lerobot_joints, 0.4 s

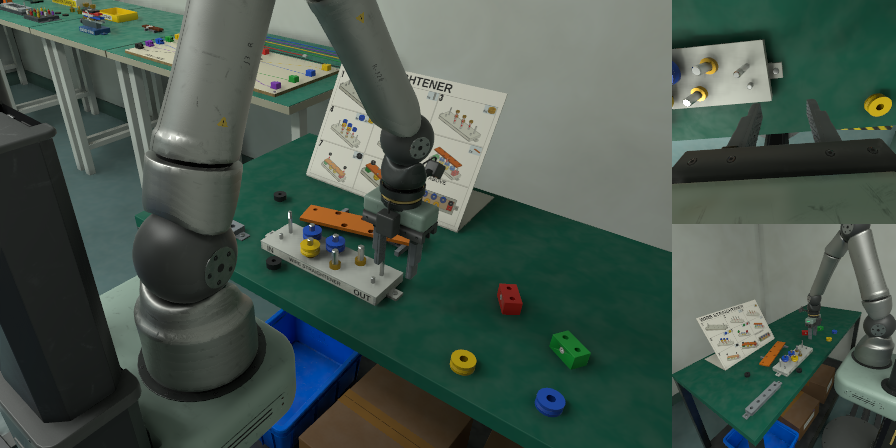R joints -6 17 -22 136 14 29 -28, 375 -81 95, 0 0 -100, 2 -100 0, 52. Torso joints 483. Base. Camera -244 -451 627, 66 53 -54, 63 -77 1
{"j1.pos": -6.4, "j2.pos": 17.3, "j3.pos": -22.0, "j4.pos": 135.7, "j5.pos": 13.7, "j6.pos": 29.0, "j7.pos": -27.7, "grip.pos": 47, "t1.pos": 483.0, "forward.pos": 0.0, "left.pos": 0.0, "turn_left.pos": 0.0}

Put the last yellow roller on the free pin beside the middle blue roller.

{"j1.pos": 8.9, "j2.pos": 19.6, "j3.pos": -22.4, "j4.pos": 134.0, "j5.pos": 15.2, "j6.pos": 28.8, "j7.pos": -44.3, "grip.pos": 47, "t1.pos": 483.0, "forward.pos": 0.0, "left.pos": 0.0, "turn_left.pos": 0.0}
